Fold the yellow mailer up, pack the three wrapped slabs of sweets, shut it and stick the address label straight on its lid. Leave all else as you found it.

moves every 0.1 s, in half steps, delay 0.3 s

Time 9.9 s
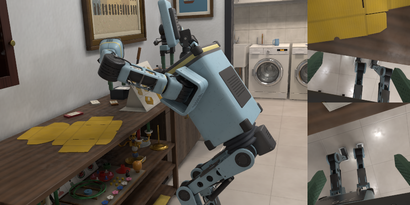C514 R520566726500600499545501589110e558537789 L450579659499600500545500589110e454543584

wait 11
R500494500e476518503 L500494500e491518505
R502480498e442542502 L502478500e474540518
R500464498500500500500e433538497 L500464500e471544528
R498500500e500498500 L498500500e500498500
Re529486504 Le512482486
hold
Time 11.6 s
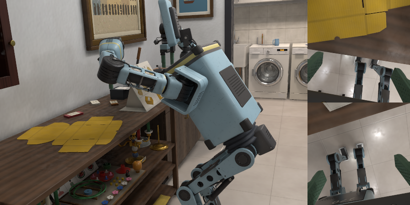C514 R520563726499600499545501589110e553541789 L450577659499600501546500589110e452547586

hold
R498502500 L498502500
hold
R494524513
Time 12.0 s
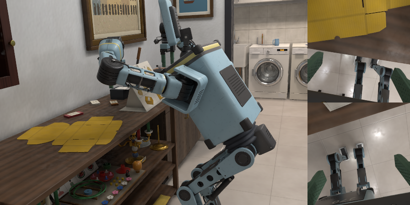C514 R520563726499600499545501589110e553541789 L450576659499600501545500589110e452547586

R482562533e521534523
R474588548e535544532
R475592552e532550530
R481568537
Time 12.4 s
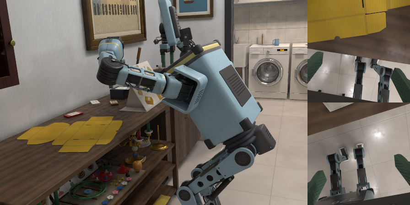C514 R519565727499600500545501589110e553542790 L450577659499600500545500589110e452547586

R492530517
R498504502
hold
hold
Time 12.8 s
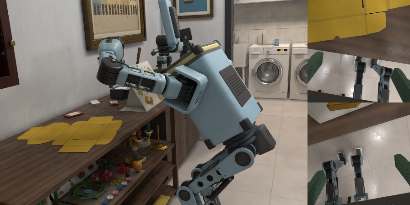C514 R514583736500600499545501589110e559552796 L450577659499600500545500589110e452547586

E494510
E479535
E460568
E443597
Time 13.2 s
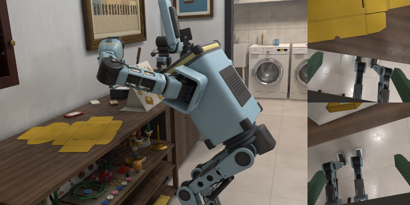C514 R514583737499600499545501589110e559552796 L450577659499600500545500589110e452547586

E434612
E436608
E450585
E470551
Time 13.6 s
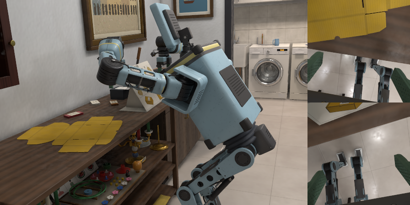C514 R514583737499600499545501589110e559552796 L450577659499600500545500589110e452547586

hold
hold
hold
hold
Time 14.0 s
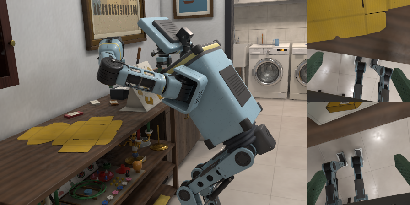C514 R514583737499600499545501589110e559552796 L450577659499600500545500589110e452547586

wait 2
R500498500 L500498500
R500486500e478522499 L502486499e488520511
R500470500e461534497 L503468501501500502500e481528523
R500456500e458524492 L498456501e486510524
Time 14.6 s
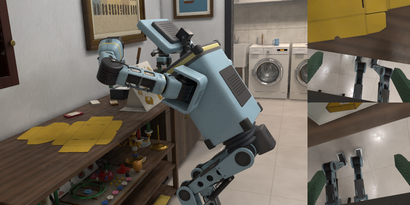C514 R514583737499600499545501589110e559552796 L450577659499600500545500589110e452547586

R500448500e471498489 L500448500e496482516
R500450500e488472491 L502450499e502464508
R500454500e501458495 L500454500e505456501
R500462500e505460497 L498462501e505460501
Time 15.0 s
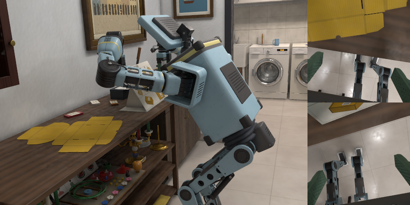C514 R514576737499600499545501589110e553557795 L450569659499600501545500589110e449550589

R500476500e505470497 L498474501e503468498
Re504484500 L498492501e502480496
L500502500499500498500e501494497
hold
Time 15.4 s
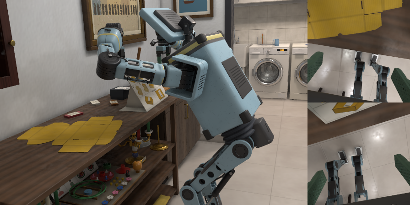C514 R514566737499600499545501589110e552549794 L450559659499600501545500589110e450542590

hold
hold
hold
B500502500
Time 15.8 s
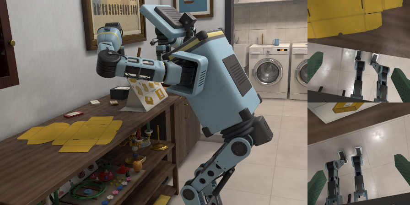C514 R514566737499600499545501589110e553548794 L450559659500600500545500589110e450539590

B500505500
B500508501
B500511501
B499514501
B499517502
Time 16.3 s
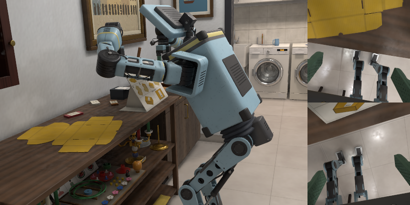C514 R514566736499600499545501589110e553547793 L450559658499600500545500589110e450539589

B500519502
B500522502
B499525502
B499527503
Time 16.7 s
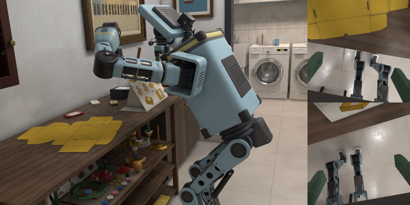C514 R511566730499600499545501589110e550547788 L447559653499600500545500589110e448539583

B499530503
B499532503
R497500499 B499533503
B499535503
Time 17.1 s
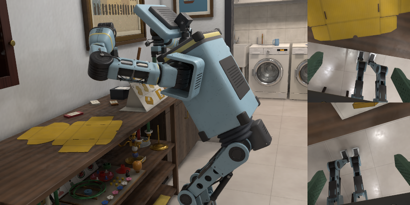C514 R506566721499600499544501590110e544547778 L443559642499600500544500590110e444539573

B499536503
B499537503
B499538504
B499539504
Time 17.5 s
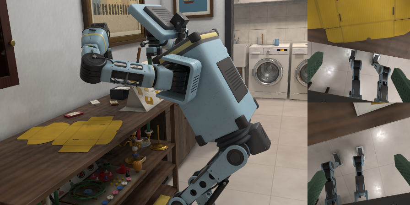C514 R499566707499600499544501590110e537547765 L437559628499600500543500590110e438539559

B499540504
B499540503
B499540503
B499539504
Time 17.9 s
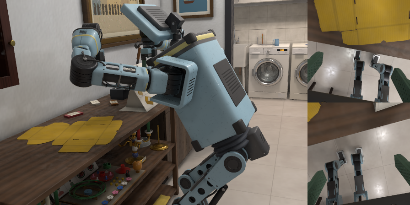C514 R491566691499600499543501590110e529547749 L430559612499600500542500591110e432539543

B499539504
B499538504
B499538503
B499536503
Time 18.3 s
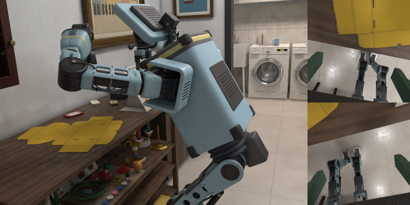C514 R484566675499600499542501591110e520547733 L423559594499600500541500591110e426539525

B499534503
B499533503
B499531503
B499529503
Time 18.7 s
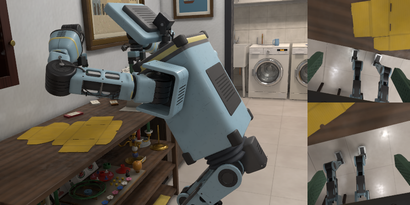C514 R476566659499600499541501591110e512547718 L417559578500600500541500591110e420539509

B500527503
B500524502
B500521502
B499519501
